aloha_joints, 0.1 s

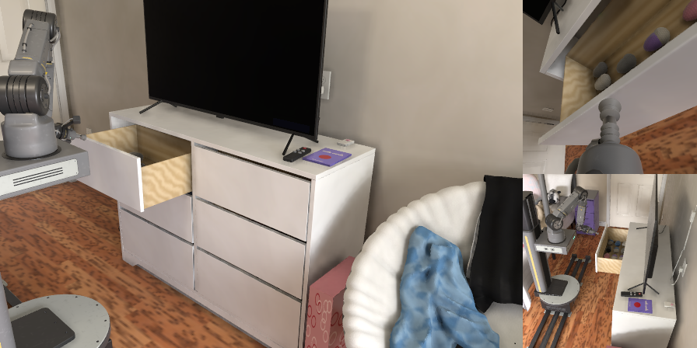R joints -50 52 11 134 49 -77 32, 376 279 229, 91 14 -39, -9 -86 -51, 40. Torso joints 470. Camera -475 -1344 747, 72 60 -36, 65 -76 3
[-0.872, 0.906, 0.185, 2.342, 0.848, -1.340, 0.564, 1.00, 0.470]

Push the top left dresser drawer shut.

[-0.941, 1.104, 0.164, 2.236, 0.937, -1.552, 0.653, 1.00, 0.470]
